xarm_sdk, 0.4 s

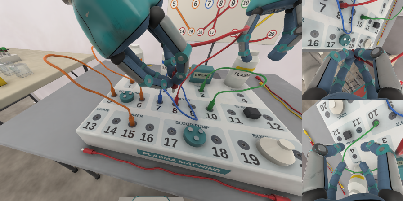R 394 -240 984, -27 -12 -96, 95 11 -28, 44, tips 0 -29 123, 29 0 123, 0 29 123, -29 0 124. L 303 -27 974, 7 -61 -79, 81 -43 41, 4, tips 0 14 121, 6 0 122, 0 -4 122, -14 0 121. Base. Head 0 41. Camera 161 0 1053, 75 0 -66, 0 -100 0
right.set_servo_cartesian([394.5, -240.1, 984.2, -163.6, 5.1, 97.9])
right.set_gripper_position(297)
right.move_thumb(0.0, -28.7, 123.2)
right.move_index(28.7, 0.0, 123.5)
right.move_middle(0.0, 28.8, 123.2)
right.move_ring(-28.7, 0.0, 123.5)
left.set_servo_cartesian([303.3, -26.7, 974.2, 152.5, 27.6, 48.4])
left.set_gripper_position(27)
left.move_thumb(0.0, 13.7, 121.4)
left.move_index(6.3, 0.0, 122.3)
left.move_middle(0.0, -3.7, 121.9)
left.move_ring(-14.2, 0.0, 121.4)
base.move(0.0, 0.0, 0.0)
head.move(0.1, 41.0)

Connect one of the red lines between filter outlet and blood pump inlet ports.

right.set_servo_cartesian([403.8, -298.7, 984.3, -154.4, 14.7, 88.1])
right.move_thumb(0.0, -28.8, 123.2)
right.move_index(28.8, 0.0, 123.4)
right.move_middle(0.0, 28.9, 123.2)
right.move_ring(-28.9, 0.0, 123.5)
left.set_servo_cartesian([295.5, -37.1, 900.6, 152.5, 27.9, 48.5])
left.set_gripper_position(0)
left.move_thumb(1.0, 2.1, 114.8)
left.move_index(-12.9, 0.0, 108.9)
left.move_middle(0.0, 15.0, 108.7)
left.move_ring(0.0, 5.0, 113.3)
